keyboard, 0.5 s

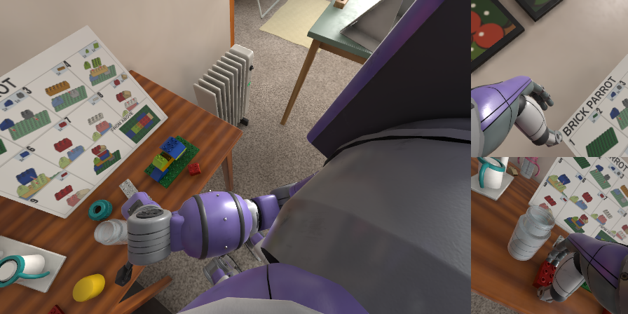R -233 519 52, 0 100 0, -81 0 59, 44, tips 15 16 124, 24 75 126, 7 76 125, -10 40 66. L -541 211 118, -45 82 35, 48 55 -69, 50, tips 15 -14 124, 24 -79 125, 7 -79 125, -10 -40 66. Base. Head -40 66. Camera 537, 0 91 41, 100 0 0

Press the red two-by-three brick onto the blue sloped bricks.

R> f1 x18 thumb 3 28 -14 index -1 -17 -6 middle -1 -16 -7 ring 0 0 -4
